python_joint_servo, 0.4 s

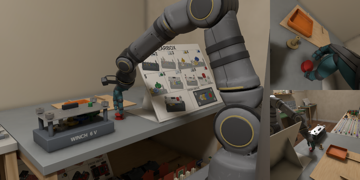R joints -11 11 -10 110 -32 29 53, 527 -25 37, 0 0 -100, 89 -46 0, 46, tips 12 10 104, 20 69 105, 5 69 105. Torso joints 386. Base. Camera -160 508 290, 73 -65 -20, -67 -75 -1
arm.servo_j([-0.199, 0.199, -0.181, 1.924, -0.556, 0.509, 0.923])
arm.gripper.move(0.046)
arm.move_thumb(0.012, 0.010, 0.104)
arm.move_index(0.020, 0.069, 0.105)
arm.move_middle(0.005, 0.069, 0.105)
torso.move(0.386)
base.move(0.000, 0.000, 0.000)

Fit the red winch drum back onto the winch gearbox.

arm.servo_j([-0.210, 0.229, -0.197, 1.948, -0.594, 0.460, 0.973])
arm.gripper.move(0.041)
arm.move_thumb(0.012, 0.013, 0.104)
arm.move_index(0.020, 0.067, 0.105)
arm.move_middle(0.005, 0.068, 0.105)
